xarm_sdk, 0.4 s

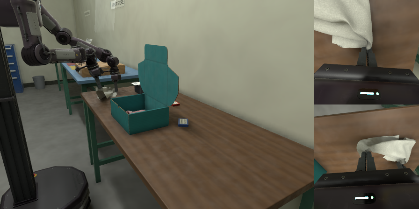R 405 -23 112, 25 3 -97, 0 100 3, 2. L 567 143 28, 5 0 -100, 34 94 1, 4. Base. Camera 90 -1359 446, 45 83 -33, 88 -48 0
right.set_servo_cartesian([405.4, -23.4, 111.6, 178.0, 14.2, 179.3])
right.set_gripper_position(18)
left.set_servo_cartesian([567.0, 142.5, 27.6, 179.3, 2.7, 160.3])
left.set_gripper_position(30)
base.move(0.0, 0.0, 0.0)

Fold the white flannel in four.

right.set_servo_cartesian([402.3, -26.0, 120.3, 178.0, 14.2, 179.3])
right.set_gripper_position(0)
left.set_servo_cartesian([557.3, 143.9, 59.0, 179.1, 4.3, 165.0])
left.set_gripper_position(3)
